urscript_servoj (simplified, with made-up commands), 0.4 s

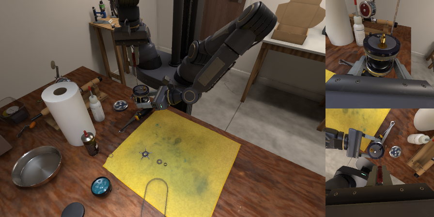R joints -32 36 23 72 -25 90 -164, 405 68 249, 0 1 -100, 64 -77 0, 11. L joints 42 34 27 125 65 41 28, 412 99 73, 30 -89 -34, -95 -32 0, 69. Torso joints 528. Base. Camera 863 514 594, -60 -41 -69, -56 83 0
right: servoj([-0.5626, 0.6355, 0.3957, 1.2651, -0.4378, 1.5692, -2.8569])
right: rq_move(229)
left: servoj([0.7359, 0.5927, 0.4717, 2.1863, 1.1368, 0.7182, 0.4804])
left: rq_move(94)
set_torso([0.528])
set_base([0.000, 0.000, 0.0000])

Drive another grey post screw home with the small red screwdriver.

right: servoj([-0.5843, 0.6315, 0.3483, 1.2842, -0.4167, 1.5414, -2.6515])
right: rq_move(255)
left: servoj([0.7372, 0.5923, 0.4720, 2.1866, 1.1375, 0.7208, 0.4793])
left: rq_move(117)
set_base([0.000, 0.000, 0.0002])
